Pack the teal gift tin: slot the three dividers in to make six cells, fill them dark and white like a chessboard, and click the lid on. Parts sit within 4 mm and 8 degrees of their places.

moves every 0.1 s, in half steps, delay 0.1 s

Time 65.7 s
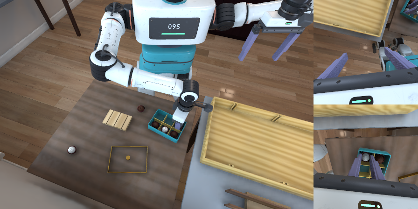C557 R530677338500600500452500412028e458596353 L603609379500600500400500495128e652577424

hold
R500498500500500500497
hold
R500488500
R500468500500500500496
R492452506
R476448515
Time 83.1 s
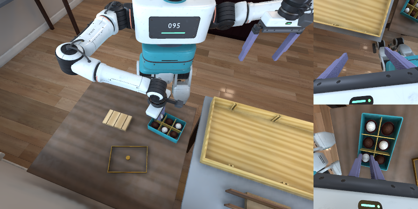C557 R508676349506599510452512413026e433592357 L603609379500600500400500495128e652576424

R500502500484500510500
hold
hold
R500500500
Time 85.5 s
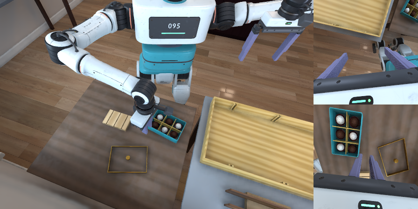C557 R491665325501600501451501413025e426586360 L603609379500600500400500495128e652576424

R442500418
R444504420
R448508426
R458516441
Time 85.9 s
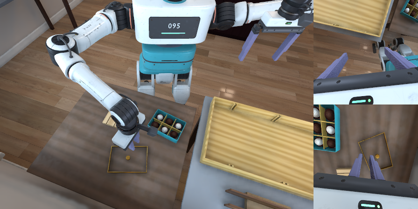C557 R478666305501600501451501413025e427590360 L603609379500600500400500495128e652576424

R471524457
R483526473
R492522488
R498516496
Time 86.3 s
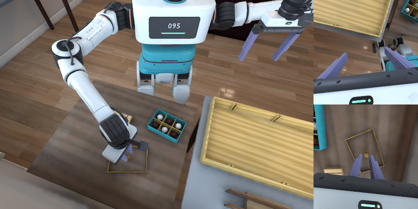C557 R473670299501600501451501413025e429592359 L603609379500600500400500495128e652576424

hold
hold
hold
hold
R500508500500500500507
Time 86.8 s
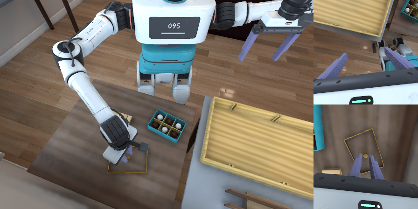C557 R473672299500600500452500413025e429593359 L603609379500600500400500495128e652576424

R500518500
R500530500
R500534500
R500526500
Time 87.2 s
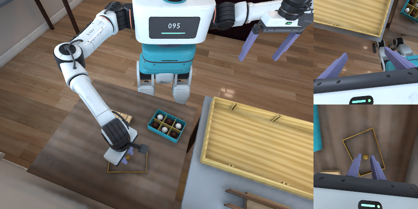C557 R473676299500600500452500413032e429595358 L603609379500600500400500495128e652576424

R500516500
R500508500
hold
R500500500
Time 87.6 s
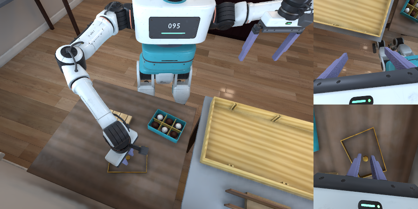C557 R473679299500600500452500413032e429597358 L603609379500600500400500495128e652576424

hold
R500500500500500500468
hold
hold
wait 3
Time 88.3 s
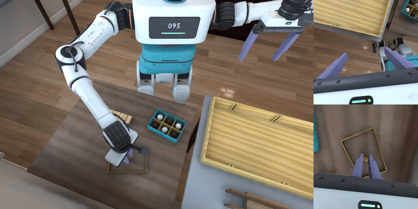C557 R473679299500600500452500413017e429597358 L603609379500600500400500495128e652576424

R500498500
R500488500
R500474500
R504450502500504500500
R510434510500510500500
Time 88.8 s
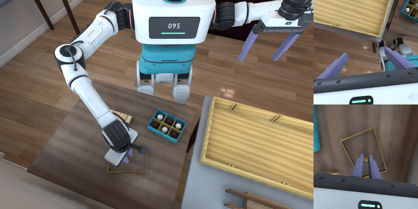C557 R473676299500600500451500413017e429595358 L603609379500600500400500495128e652576424

R529430527500516500500
R547442543500520500500
R562466556502522502500e510468500
R572488564502522500500
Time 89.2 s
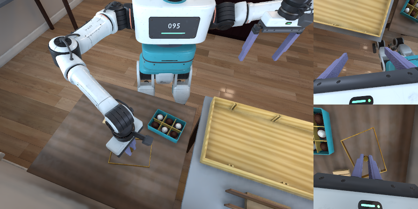C557 R479663304500600499442500418017e428589359 L603609379500600500400500495128e652576424

R576500568502522500500
R576500568500522500500
R576500568500522500500
R574500568502522498500
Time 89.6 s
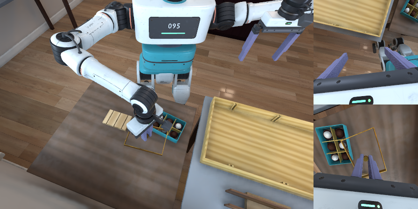C557 R497662321499600499428499431017e434584358 L603609379500600500400500495128e652576424

R570500564502522498500
R564500556500520500500
R553502546500516500500
R539504537500512498500
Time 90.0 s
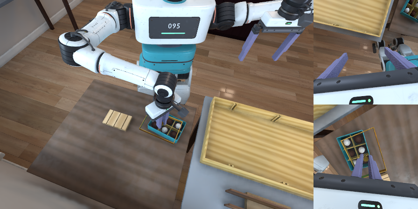C557 R512662334499600500418499443017e442583356 L603609379500600500400500495128e652576424

R523508523502508498500
R512510510
R506506502500502500500
R502502500
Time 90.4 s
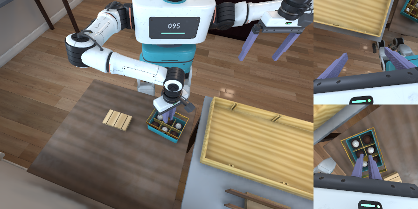C557 R516663338500600500415500447017e444584355 L603609379500600500400500495128e652576424

hold
hold
R498512500
R496524500
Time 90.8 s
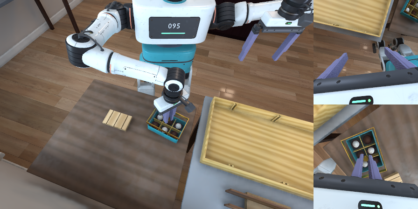C557 R516664338500600500415500447017e444584355 L603609379500600500400500495128e652576424

R498526500
R498520500
R500518500
R500518500
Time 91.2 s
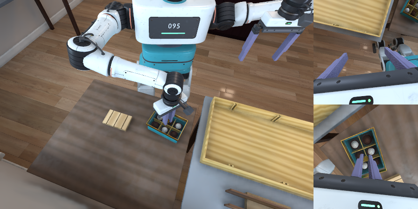C557 R516669338500600500415500447017e444586355 L603609379500600500400500495128e652576424

R500518500
R500518500
R500516500
R500520500
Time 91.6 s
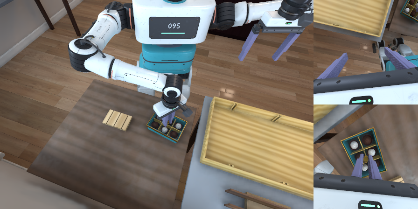C557 R516672338500600500415500447017e444588354 L603609379500600500400500495128e652576424

hold
R498520500
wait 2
R498510500
R498500500
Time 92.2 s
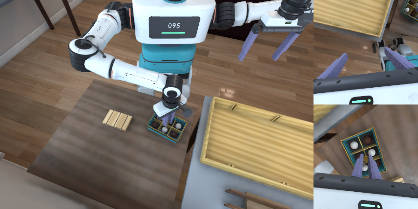C557 R516672338500600500415500447017e444588354 L603609379500600500400500495128e652576424

R498494500e504490500
R498488500
hold
R502494500
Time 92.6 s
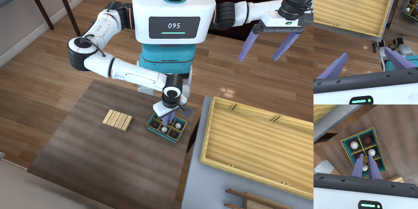C557 R516671338500600500415500447017e444587355 L603609379500600500400500495128e652576424

hold
hold
R500502500
R500506500
R500506500
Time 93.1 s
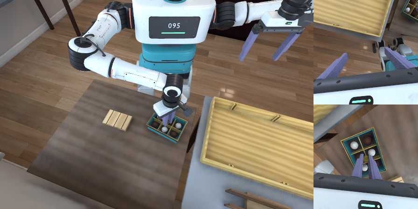C557 R516671338500600500415500447017e444587355 L603609379500600500400500495128e652576424

R500504500
hold
hold
R500502500500500500529
hold
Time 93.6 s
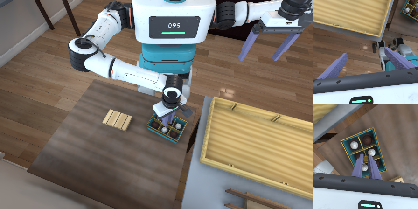C557 R516672338500600500415500447017e444587355 L603609379500600500400500495128e652576424

hold
hold
hold
hold
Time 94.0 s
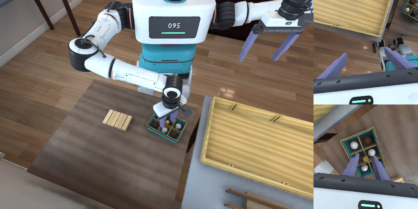C557 R516672338500600500415500447046e445588354 L603609379500600500400500495128e652576424

R500494500
R500484500
R500466500
R498448502
R494436508
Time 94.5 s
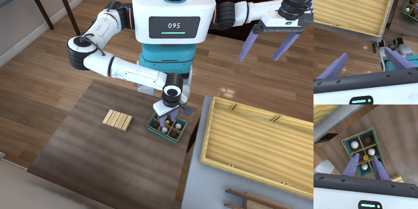C557 R516668338500600500415500447046e444586355 L603609379500600500400500495128e652576424

R489430518
R481440531
R471458547
R468474551
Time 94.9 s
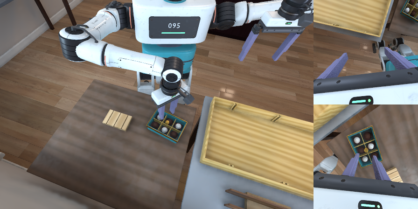C557 R513653343500600499415500447046e438577358 L603609379500600500400500495128e652576424

R471484543
R479490533
R487492522
R494496512
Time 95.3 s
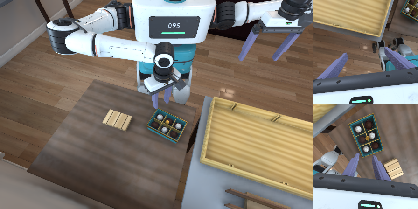C557 R507650352500600499415500447046e432575360 L603609379500600500400500495128e652576424

hold
hold
R500500500
hold
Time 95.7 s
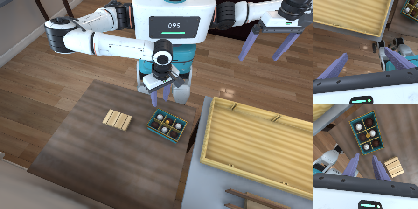C557 R507650353500600500415500447046e432575361 L603609379500600500400500495128e652576424

hold
hold
hold
hold
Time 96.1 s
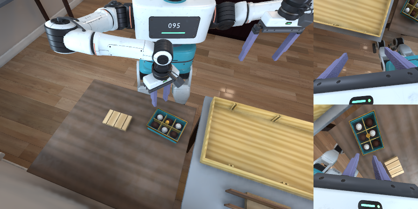C557 R507650353500600500415500447046e432575361 L603609379500600500400500495128e652576424

hold
hold
hold
hold
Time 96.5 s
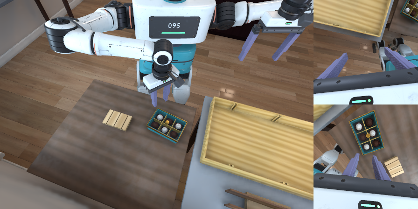C557 R507650353500600500415500447046e432575361 L603609379500600500400500495128e652576424

done
